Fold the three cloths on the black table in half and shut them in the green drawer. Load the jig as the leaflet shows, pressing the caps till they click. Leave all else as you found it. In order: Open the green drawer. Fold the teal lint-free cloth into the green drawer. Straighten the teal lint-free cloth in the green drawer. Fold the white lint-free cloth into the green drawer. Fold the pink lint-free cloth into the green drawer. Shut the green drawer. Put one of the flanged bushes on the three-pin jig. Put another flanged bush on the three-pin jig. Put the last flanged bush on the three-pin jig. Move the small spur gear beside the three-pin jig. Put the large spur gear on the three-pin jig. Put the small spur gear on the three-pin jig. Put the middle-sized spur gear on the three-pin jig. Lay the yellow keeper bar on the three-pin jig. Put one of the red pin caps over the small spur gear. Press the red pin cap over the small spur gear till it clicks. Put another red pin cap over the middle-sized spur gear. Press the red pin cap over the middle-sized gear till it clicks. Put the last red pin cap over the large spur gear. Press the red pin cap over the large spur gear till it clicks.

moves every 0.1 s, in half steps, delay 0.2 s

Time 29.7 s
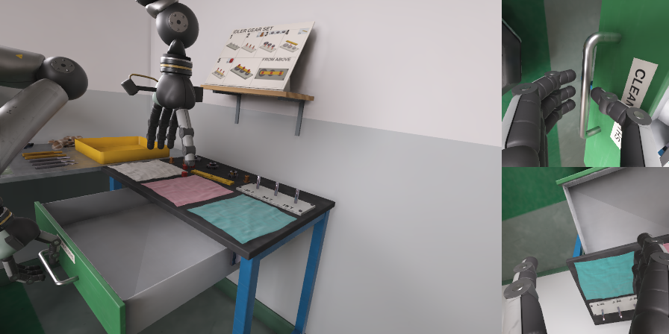C515 R465529382500600500437500578126t500425645i523574647m500574647r477574647e450441308 L387611386530589535556454569024t500519644i523477646m500477646r477478646e388500411

L499498498t500500501i500503500m500502500r500502500
Lm500502500
R498498494500498500500t500503500i500497500m500497500r500497500 L498494497
R499498488500494500500t500507500i500493500m500493500r500493500 L496490495e509482486
R498500481500490500500t500510500i500490500m500490500r500490500 L492482493e518470474
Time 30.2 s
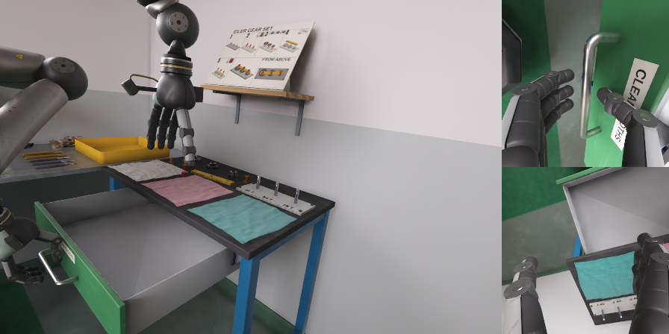C515 R465529382500600500437500578126t500425645i523574647m500574647r477574647e450442308 L387611386530589535556454569030t500525645i523477647m500477647r477477647e388500411

R500502470500484500500t500511500i500490500m500490500r500490500 L490472490e520470470
R500504463500480500500t500509499i500490499m500490499r500490499e509490468 L489466488501498502500e513470478
R497504460500478500500t500507500i500489500m500489500r500489500e515482466 L493460490e510462480
R497504460502474499500t500506500i500489500m500489500r500489500 L494458492498500501500e499448496
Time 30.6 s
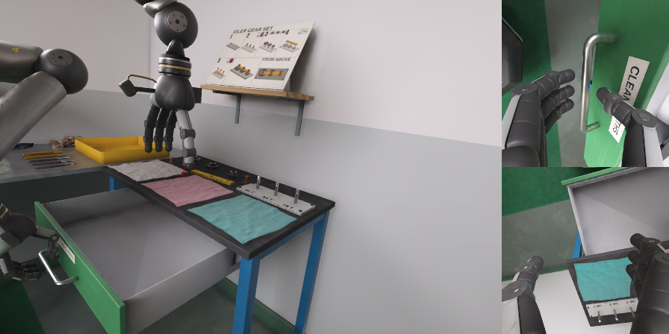C515 R465529378500600500431500573112t500434646i523564647m500564647r477564647e451442304 L386608385530589535556454569029t500524645i523478647m500478647r477477647e391495406

R496510461500474500500t500506500i500489500m500489500r500489500 L493462498494500505500e480446530
R496504465500476500500t500507500i500489500m500489500r500489500 L497458502490500510500
R495504466500476500500t500508499i500489500m500489500r500489500 L500456503490500510500
R495508466500474500500t500509499i500488500m500488500r500488500 L500456503489498508500
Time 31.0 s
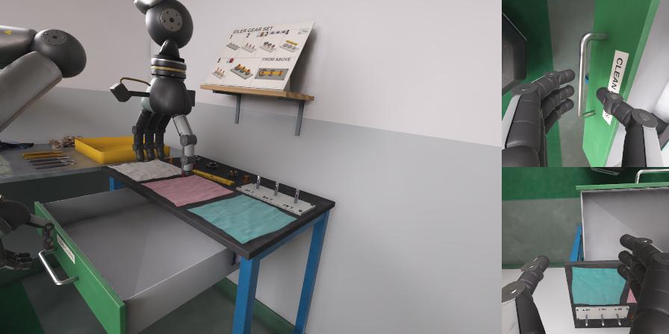C515 R465531369500600500419500559091t500442646i523551647m500551647r477551647e453439296 L385599383528590534557456570029t500524645i523478647m500478647r477477647e391485405

R493508468500474500500t500509500i500488500m500488500r500488500 L498454501489498508500
R493506470500476500500t500510500i500488500m500488500r500488500 L498454501490500510500t500504500i500496500m500496500r500496500
R492506473500476500500t500510500i500495500m500495500r500495500e514508482 L500456503490500510500t500506500i500494500m500494500r500495500
R491508474500474500500t500510500i500495500m500495500r500495500e518512484 L501458502487500510500t500505500m500495500r500495500
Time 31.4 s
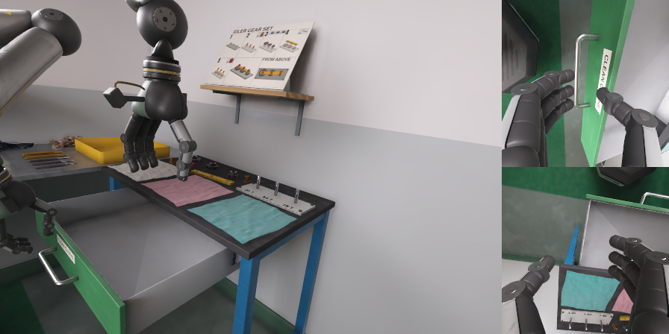C515 R465533363500600501410500544073t500449645i523539647m500539647r477539647e455438289 L385591384522594527559465573029t500524645i523478647m500478647r477477647e381472417

R488510477498474501500t500510500i500496500m500496500r500496500 L501460502487500510500
R487508480500476500500t500511500 L502460503492500509500
R487508482500476500500t500503499 L505462504493504508500
R485508484500476500500t500512497i500493498m500493498r500493498 L511464504494506505500
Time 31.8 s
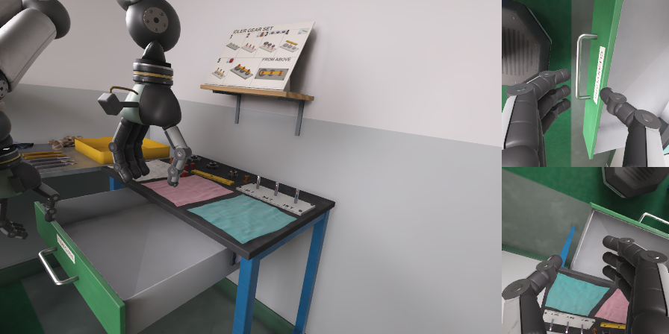C515 R463535357500600500403500524052t500461645i523530647m500530647r477530647e458440284 L385580384514597518562477575039t500529645i523472647m500473647r477473647e368463427

R482508486500476500500t500502500i500499500m500499500r500499500 L516464505494504505500e461472512
R483510488500474500500 L520464507494504505500
R483510488500474500500t500500501i500503501m500503501r500503501 L526466508494506505500
R482510489500476500500i500502500m500502500r500502500 L529466508495506504500
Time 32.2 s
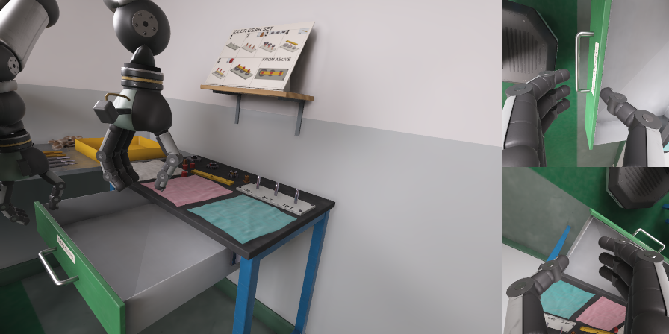C515 R460537353500600500400500505038t500470644i523525646m500525646r477525646e458440281 L388572385510599513565484574039t500529645i523472647m500472647r477472647e359457430

R483512490500476500500t500502500 L530468510496504505500
R483512490500476500500 L530468507495504506500
R483512490500474500500 L532468506494506505500
R481510492500474500500e496496505 L529470506495506504500
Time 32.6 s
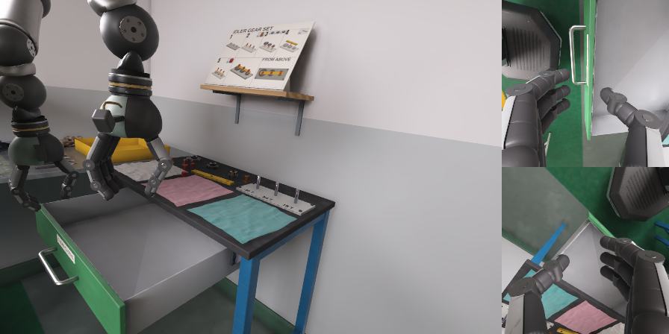C515 R456540351500600500401500486041t500469645i523528647m500528647r477528647e458440280 L394565387507599508568489572040t500529645i523472647m500472647r477472647e354453431

R480512493500474500500 L529472506495506504500
R479512496500476500500 L528472501498506504500
R480514497500476500500 L530474497498506504500
R479514498500476500500 L532474496497506502500
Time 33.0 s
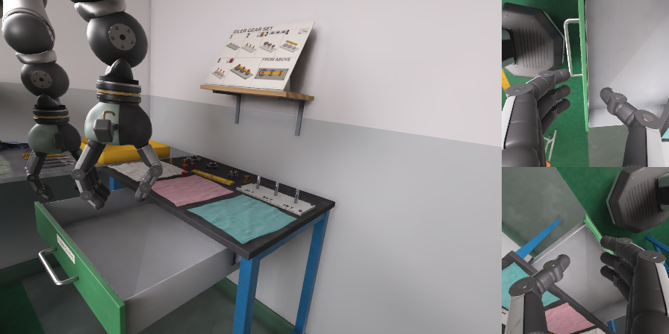C515 R453542350500600500405500469040t500470645i523528647m500528647r477528647e458439280 L400559389504600504572494570040t500529645i523472647m500472647r477472647e352450431

R477514500500474500500 L535474496498506501500
R477512502502476499500 L534476495498504501500e519486478
R478512504502478499500 L530480493500504503500
R481510502500482500500 L524484495500504503500
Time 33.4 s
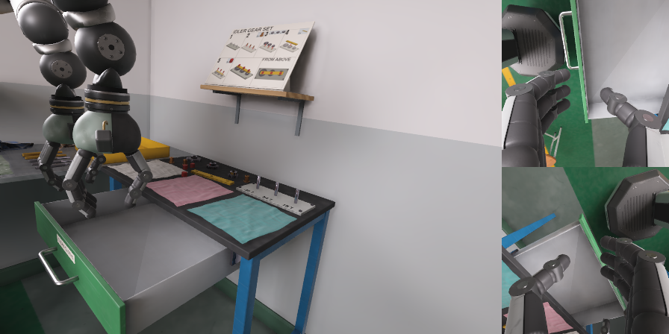C515 R448546349500600500414500450040t500470645i523528647m500528647r477528647e458440282 L409553388502600502575498566040t500529645i523472647m500472647r477472647e354448428

R487506502500488500500 L516486495498504501500
R491502502500492500500 L510492497
hold
R497500500
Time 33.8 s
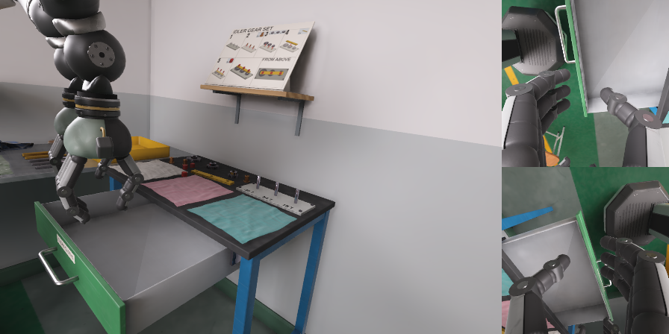C515 R445549350500600500421500438040t500470645i523528647m500528647r477528647e458440285 L414549387500600501577500563040t500529645i523472647m500472647r477472647e358446424

hold
L497498500
hold
hold
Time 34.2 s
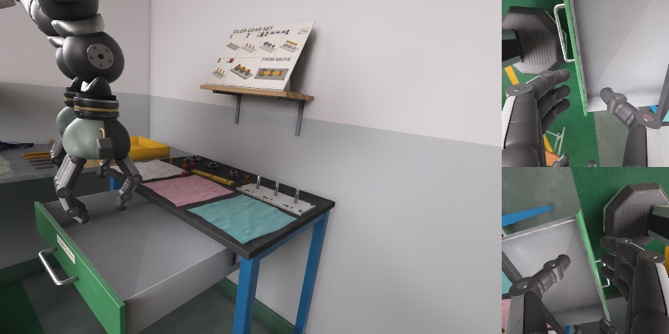C515 R444549351500600500422500437040t500470645i523528647m500528647r477528647e458440285 L415549387500600501578500563040t500529645i523472647m500472647r477472647e358446424

R496496498 L496498501
hold
hold
hold
B502499501
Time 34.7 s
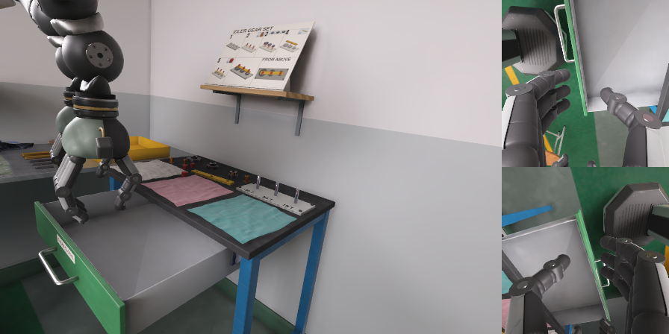C515 R444549350500600500422500437040t500470645i523528647m500528647r477528647e458440285 L415549387500600501578500563040t500529645i523472647m500472647r477472647e358446424

B508497503
B517495507
B526493510
B534490513
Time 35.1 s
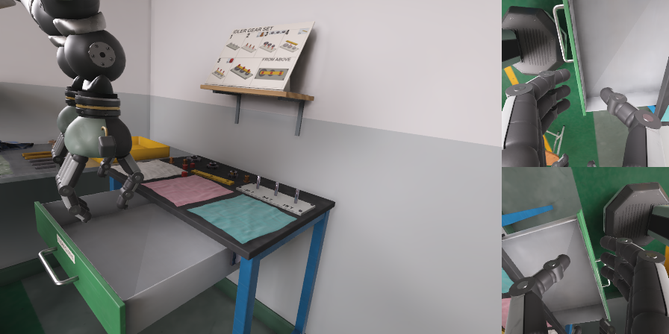C515 R445548352501600500423501436040t500470645i523528647m500528647r477528647e459440286 L416549388500600501577499564040t500529645i523472647m500472647r477472647e359446424

B541488516
B546486519
L499498498 B550485520
B553484521
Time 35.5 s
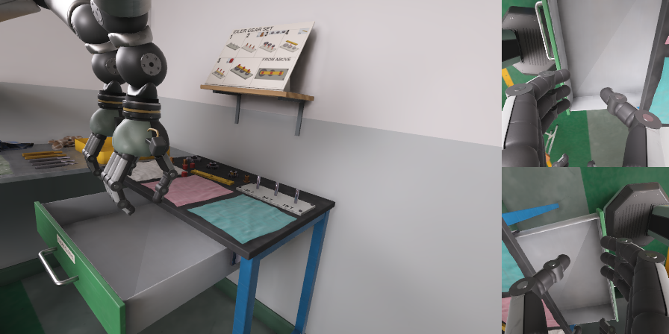C515 R459549363500600500426500433040t500470645i523528647m500528647r477528647e474440297 L428549399500600501574500567040t500529645i523472647m500472647r477472647e368446431

B554484521
B553485521
B551486521
B549486520
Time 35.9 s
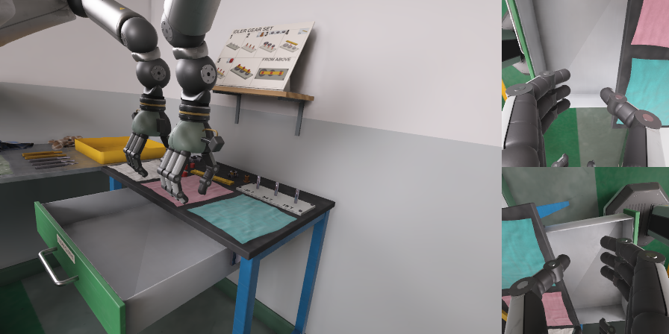C515 R478549380500600500430500429040t500470645i523528647m500528647r477528647e496440315 L445549414500600501570500572040t500529645i523472647m500472647r477472647e382446442

B544487518
B537489515
B531490512
B523492509
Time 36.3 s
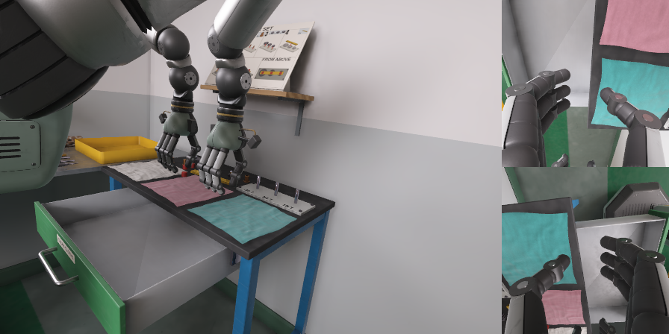C515 R493549397500600500434500425040t500470645i523528647m500528647r477528647e516440333 L458549429499600500565500576040t500529645i523472647m500472647r477472647e394446453

B514495506
B506499502
hold
hold
